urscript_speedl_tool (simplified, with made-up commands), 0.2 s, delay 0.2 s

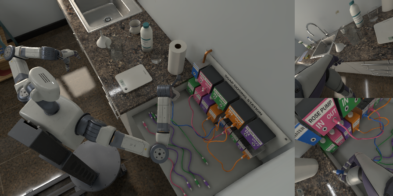R 100 1168 733, -18 61 77, 71 63 -33, 3, tips 18 34 125, 16 59 126, 6 45 63, -10 43 56, -22 42 51. L -526 1103 903, 0 100 0, -47 0 -89, 96, tips 15 12 123, 21 -106 124, 4 -106 125, -13 -107 122, -28 -104 102. Base. Camera 1375, -4 87 50, 100 4 0

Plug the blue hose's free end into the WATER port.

right: speedl(in_tool([0.146, 0.028, 0.066, -0.61, 0.31, 0.56]), a=5)
right: rq_move(255)
right: set_thumb([-0.006, -0.002, 0.001])
right: set_index([0.000, 0.000, 0.000])
right: set_middle([0.000, 0.000, 0.000])
right: set_ring([0.000, 0.000, 0.000])
right: set_little([0.000, 0.000, 0.000])
left: speedl(in_tool([0.000, 0.000, 0.000, 0.00, 0.00, 0.00]), a=5)
left: rq_move(0)
left: set_thumb([0.000, 0.000, 0.000])
left: set_index([0.000, 0.000, 0.000])
left: set_middle([0.000, 0.000, 0.000])
left: set_ring([0.000, 0.000, 0.000])
left: set_little([0.000, 0.000, 0.000])
set_base([0.000, 0.000, 0.00])
